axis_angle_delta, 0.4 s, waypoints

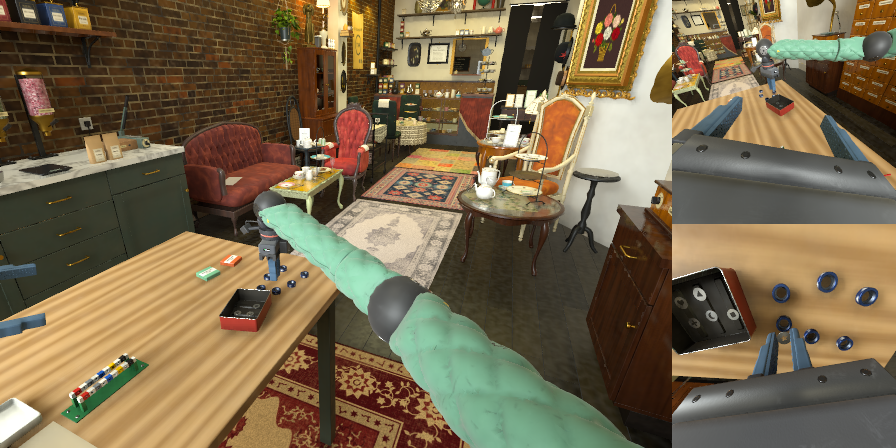R 1069 -95 64, 0 0 -100, 93 -38 -1, 18. L 765 328 266, 44 -88 -16, -87 -37 -33, 110. Camera 145 -28 604, 89 -24 -39, -26 -96 0

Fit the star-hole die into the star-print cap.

right position: 0.0 0.0 -1.9; rotation: -0.79 -0.56 -0.24 0.1; gripper: 1.6
left position: 0.0 0.0 0.0; rotation: -0.73 -0.69 -0.03 0.1
